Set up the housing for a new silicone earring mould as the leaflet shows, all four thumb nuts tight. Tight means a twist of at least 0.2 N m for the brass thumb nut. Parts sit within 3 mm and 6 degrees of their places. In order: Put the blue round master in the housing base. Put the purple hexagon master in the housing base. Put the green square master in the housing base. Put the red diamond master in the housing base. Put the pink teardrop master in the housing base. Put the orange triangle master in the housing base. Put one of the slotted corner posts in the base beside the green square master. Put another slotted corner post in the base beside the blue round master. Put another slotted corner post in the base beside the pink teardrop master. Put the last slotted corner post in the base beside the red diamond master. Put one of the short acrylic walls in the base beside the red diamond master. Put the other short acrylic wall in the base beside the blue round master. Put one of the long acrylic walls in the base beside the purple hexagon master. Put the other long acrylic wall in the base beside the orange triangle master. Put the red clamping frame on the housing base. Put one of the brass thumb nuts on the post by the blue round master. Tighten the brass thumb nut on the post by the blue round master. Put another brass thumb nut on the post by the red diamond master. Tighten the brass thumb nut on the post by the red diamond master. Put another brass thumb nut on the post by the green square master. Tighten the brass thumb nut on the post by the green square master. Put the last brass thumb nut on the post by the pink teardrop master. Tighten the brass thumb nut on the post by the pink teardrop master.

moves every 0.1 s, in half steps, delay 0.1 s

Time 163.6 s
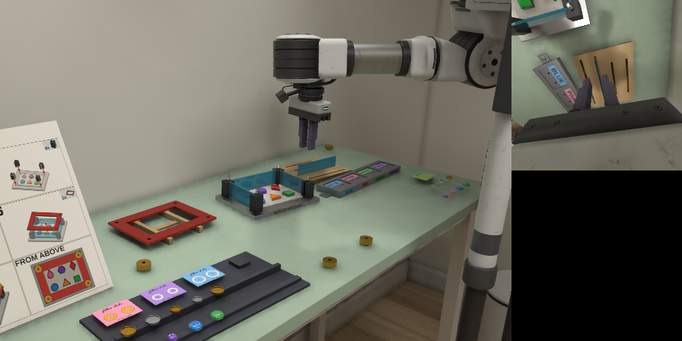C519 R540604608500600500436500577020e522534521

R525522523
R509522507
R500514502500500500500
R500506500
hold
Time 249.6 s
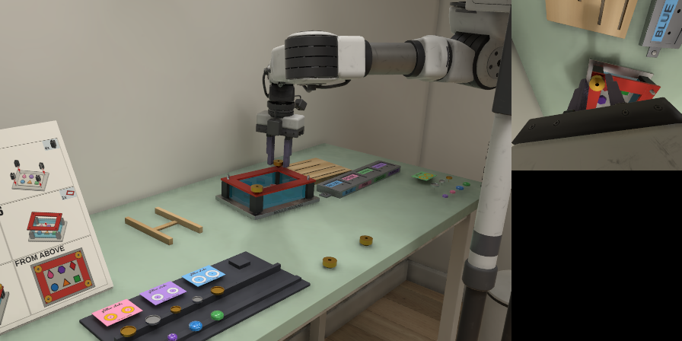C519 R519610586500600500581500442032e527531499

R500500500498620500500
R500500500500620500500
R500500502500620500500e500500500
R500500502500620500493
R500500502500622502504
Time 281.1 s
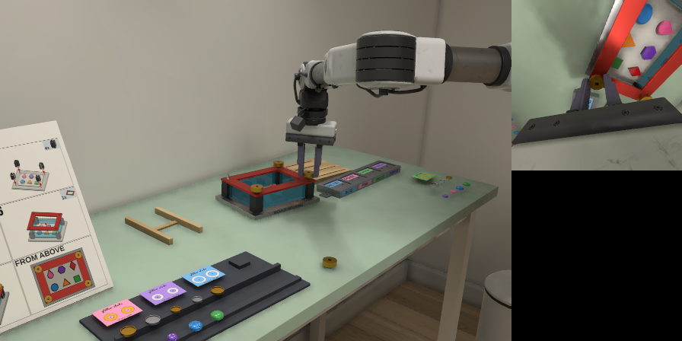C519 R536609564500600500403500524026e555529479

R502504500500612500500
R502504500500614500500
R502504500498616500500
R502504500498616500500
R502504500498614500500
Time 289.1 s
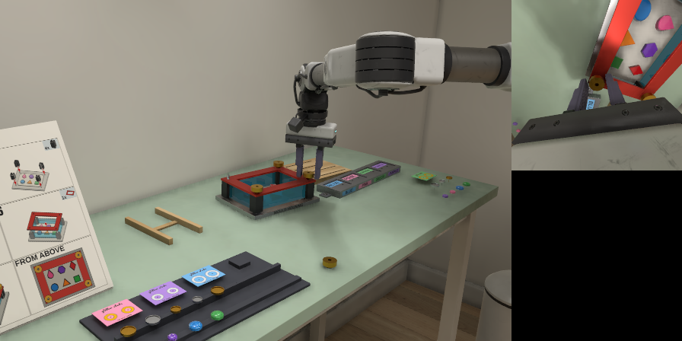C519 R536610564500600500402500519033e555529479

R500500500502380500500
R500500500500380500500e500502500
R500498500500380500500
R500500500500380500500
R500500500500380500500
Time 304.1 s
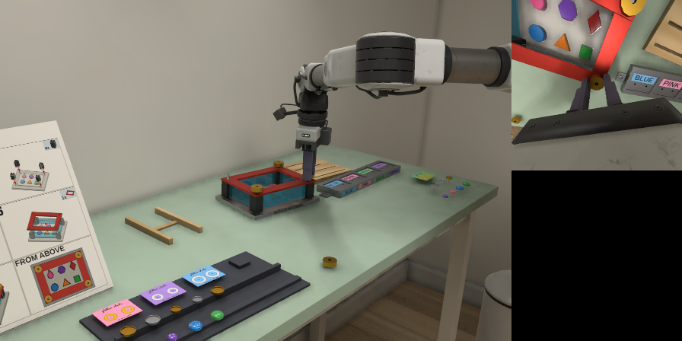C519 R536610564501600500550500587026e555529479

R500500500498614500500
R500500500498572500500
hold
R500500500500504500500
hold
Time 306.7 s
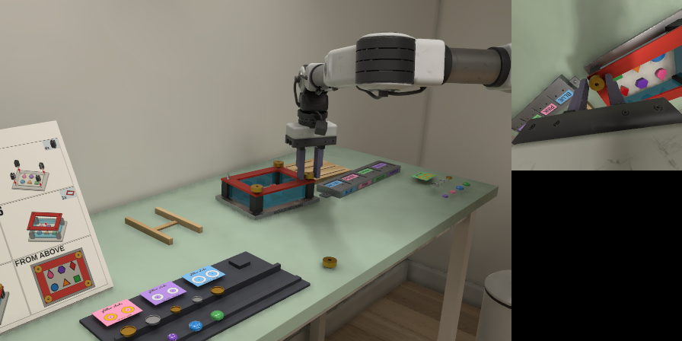C519 R536610564500600500404500472032e555530479

R500500500500614500500
R500500500498614500500
R500500500498614500500
R502500500500614500500
R502500500500614500500
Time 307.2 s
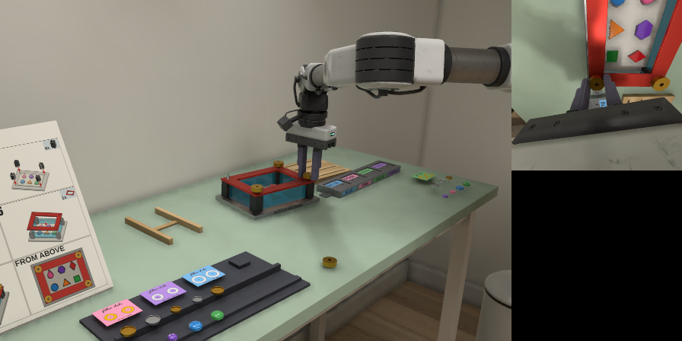C519 R536610564500600500428500569026e555529479

R502500500500616500500
R502500500498616500500
R502500500498614500500
R502500498498614500500
R502500498500614500500e500506500
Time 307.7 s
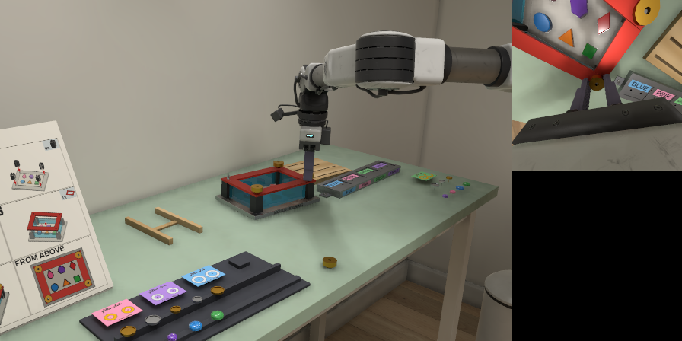C519 R536610564500600500533500594026e555529479

R502500498498616500500
R502500498498608500500
R502500498498568500500
R502500498500526500500
hold
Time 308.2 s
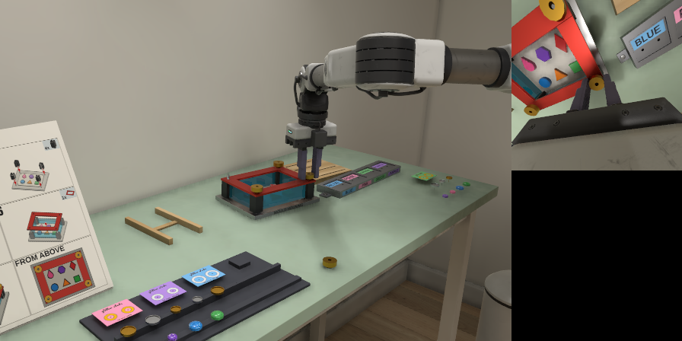C519 R536610564500600500591500541025e555530479

hold
R500500500500450498510
R500500500500402498507
R500500500500382500500e500506498
R500500500500380500500
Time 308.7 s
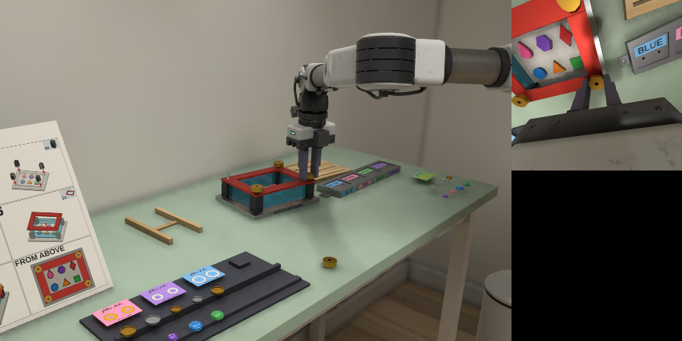C519 R536610564500600500574500567025e555530479

R500500500500380500500
R500502500500380500500
R500500500502380500500
R500500500502382500500
R500500500500382500500
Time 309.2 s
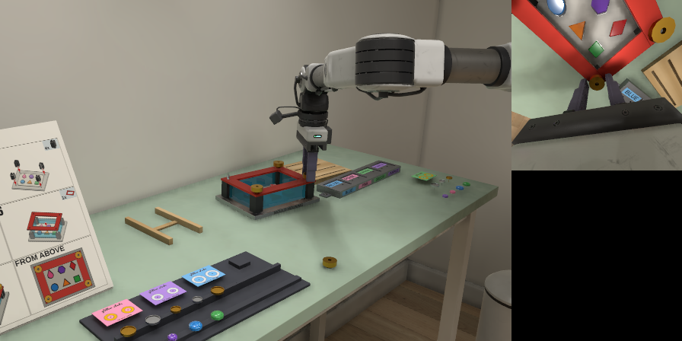C519 R536610564500600500474500597032e555530479

R500500500500380500500
R500500500502380500500
R500500500502380500500
R500500500502380500500
R500500500500380500500
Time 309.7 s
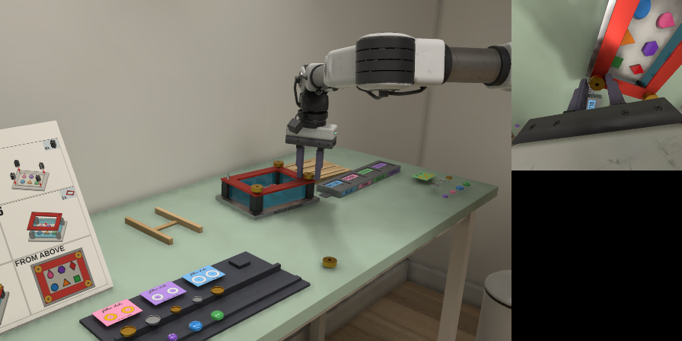C519 R536610564500600500402500522032e555530479

R500500500500382500500
R500500500500382500500
R500500500502380500500
R500500500502380500500e500508500
R500500500500380500500
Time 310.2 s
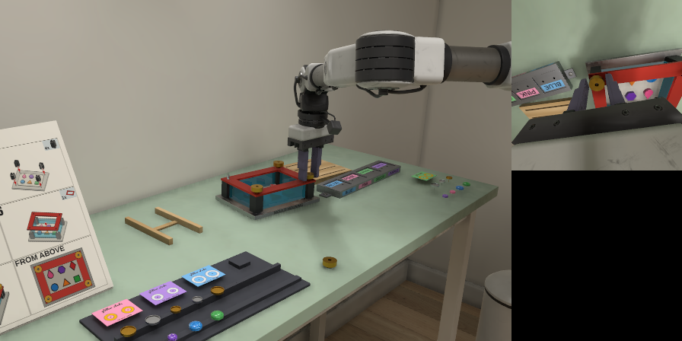C519 R536610564500600500436500424032e555529479

R500500500500380500500
R500498500500380500500
R500500500500382500500
R500500500500382500500
R500500500502380500500
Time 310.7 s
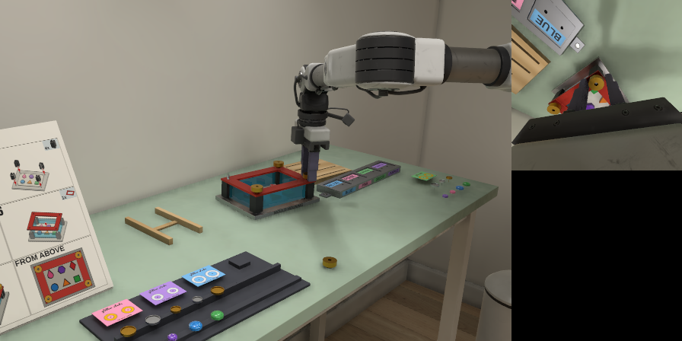C519 R536610564500600500538500408032e555529479

R500500500502380500500
R500500500500396500486e500502500
R500500500500478500500
R500500500500566500500
R500500500500610500500
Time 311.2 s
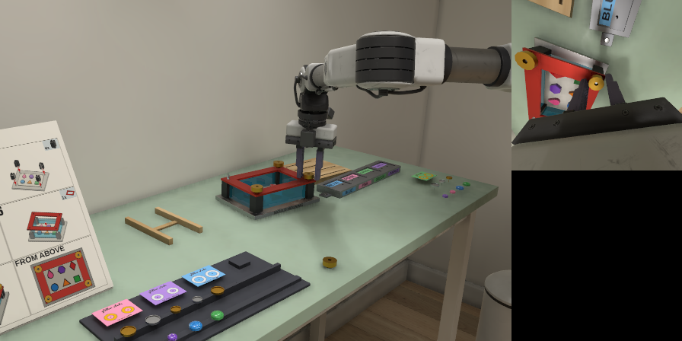C519 R536610564500600500593500464028e555529479

R502500500498618500500
R502500500498620500500
R502500500498620500500
R502500500500620500500
R502500500500620500500
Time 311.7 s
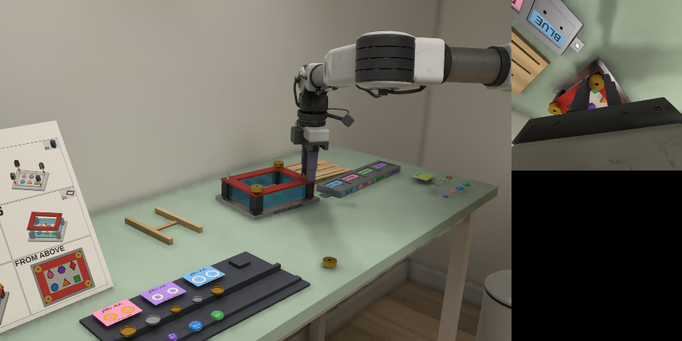C519 R536611564500600500505500400026e555529479

R502500498498620500500
R500500498498614500500e500508498
R500500500500588500500
R500500500500500500500
hold
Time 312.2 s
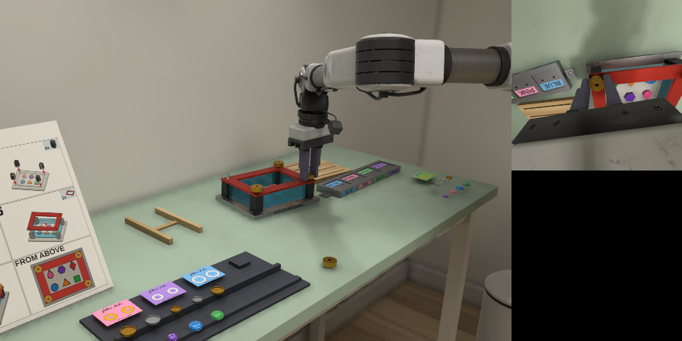C519 R536610564500600500426500433026e555530479

hold
R500500500500500500493
R500500500500500500504
R500500500500500500490
R500500500500506500500
R500500500500518500500
R500500500500526500500
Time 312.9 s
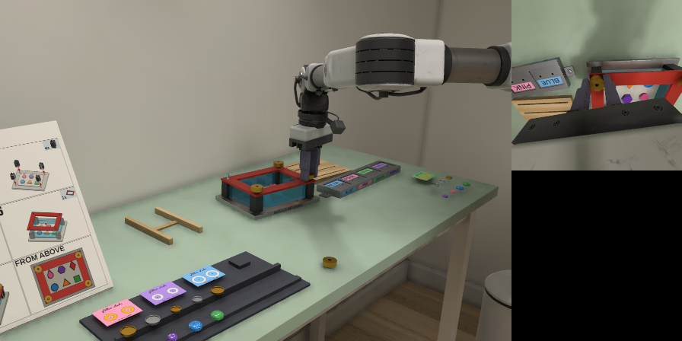C519 R536610564500600500435500424025e555530479

R500500500500530500500
R500500500500526500500
R500500500500520500500
R500500500500514500500
R500500500500512500500
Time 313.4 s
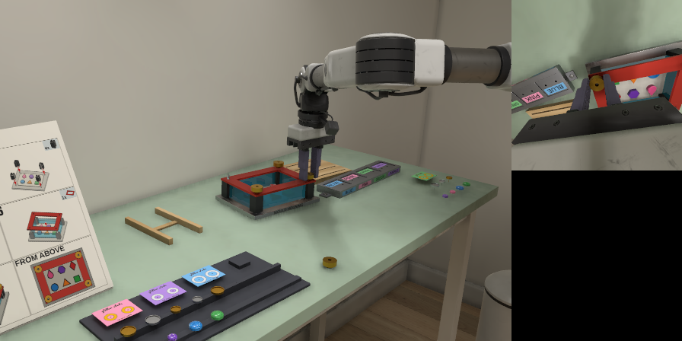C519 R536610564500600500421500439025e555530479

R500500500500512500500
R500500500500512500500
hold
hold
R500500500500504500510
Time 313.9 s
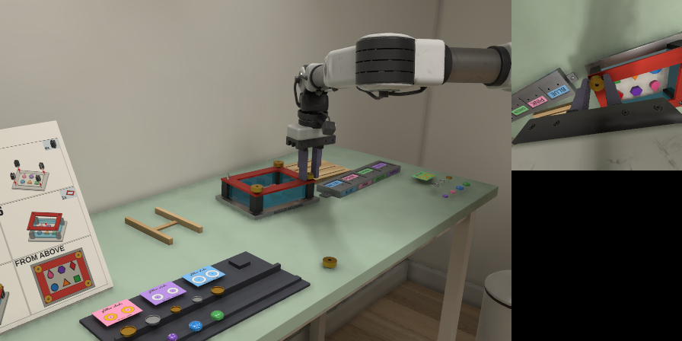C519 R536610564500600500417500445025e555530479

R500500500500502500507
hold
hold
R500496500
R500484500
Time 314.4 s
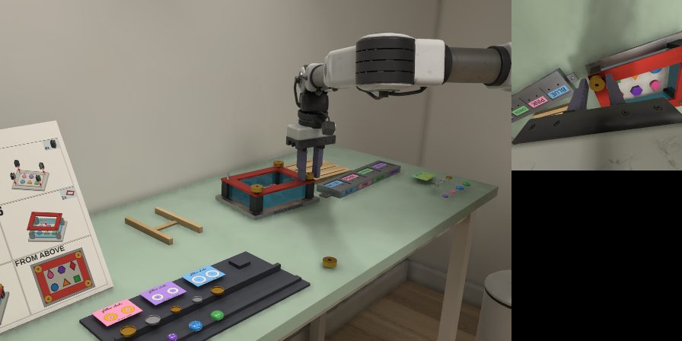C519 R536610564500600500416500446032e555530479

R500470498500498500500
R501460488500492500500
R503462471500486500512
R502480447500478500500
R504498427500468500500
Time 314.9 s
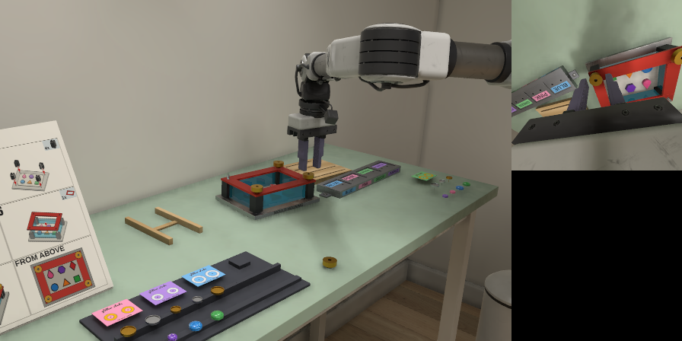C519 R536602560500600500420500440032e557525473

R503508407500458500500
R504512395500454500500
R505514389500452498500
R505514389500450498500
R505512389500450500500
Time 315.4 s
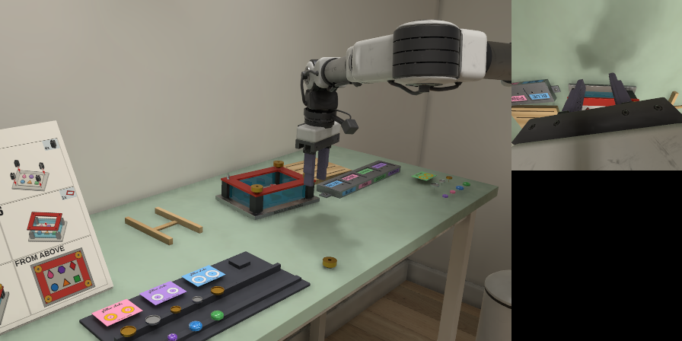C519 R537604537500600500446500416044e566523455

R505512389500450500500
R505512389500450500500
R503512389500452500500
R503512389500452500500
R506514391498452498500
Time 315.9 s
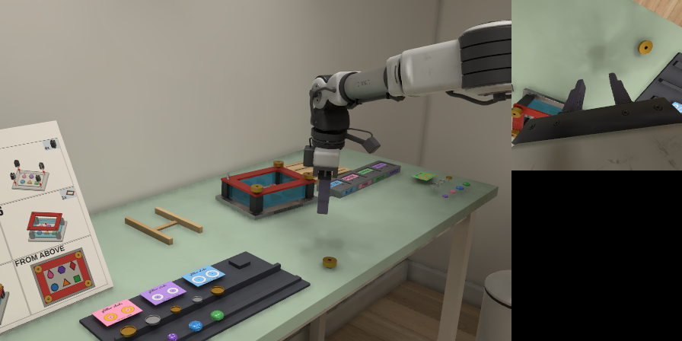C519 R539608507500600501489501401044e584522434

R506512397498454498500e567506454
R504514411500460500500e562508461
R501522441500474500500
R499526474500488500500
R499522494
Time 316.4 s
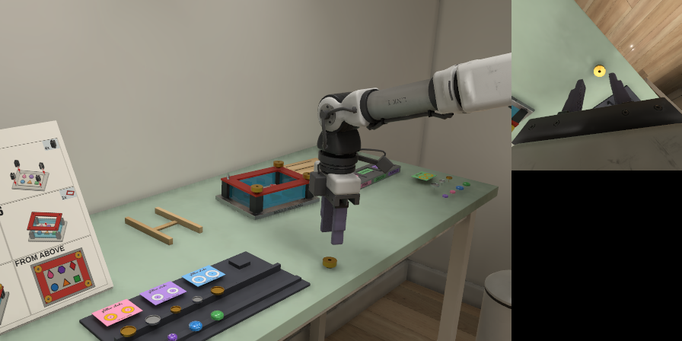C519 R540612483500600501526500403044e600523423

R500514498
hold
hold
hold
hold
hold
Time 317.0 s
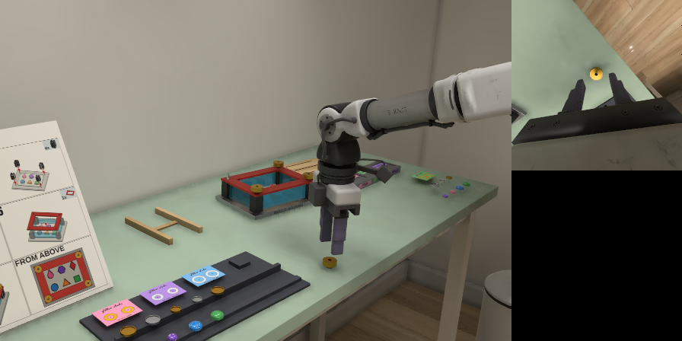C519 R540615482500600500528500404044e600525423

R500512502500506500500
R500526502500512498500
R500534502500512498500
R500532502500510500500
R500526500
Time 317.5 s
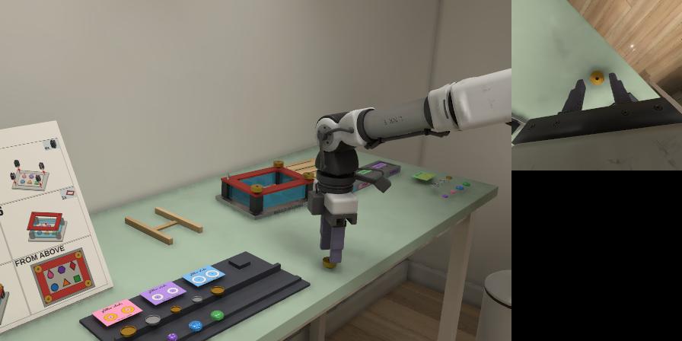C519 R540621483501600500520500402044e598528423

R500520500
R500512500
hold
hold
R500500500500500500472
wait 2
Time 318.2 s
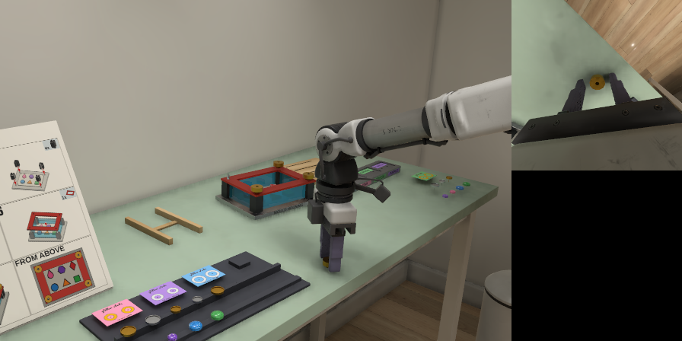C519 R540624483501600500519500402044e597530424

hold
hold
hold
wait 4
R500478502
R496456504500498500500
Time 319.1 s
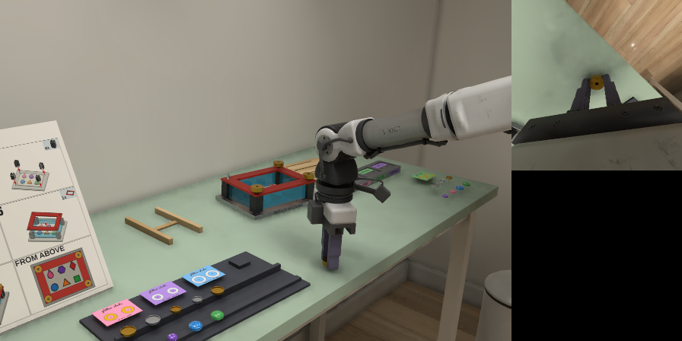C519 R540624483501600500519500402025e598529424

R486430520500490500500
R473418541500478500500
R458434569500466500500
R444462587500456500500
R436482596500452500500
